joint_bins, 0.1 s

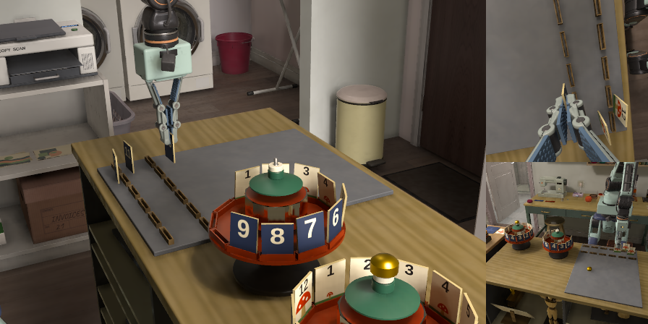R joints -21 34 -12 111 12 36 86, 480 87 112, 0 0 -100, -100 -8 0, 2. Torso joints 400. Base. Camera 119 -1088 582, 37 84 -40, 91 -42 -3

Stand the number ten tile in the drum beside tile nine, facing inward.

135 121 126 131 126 131 120 0 128 128 128 128
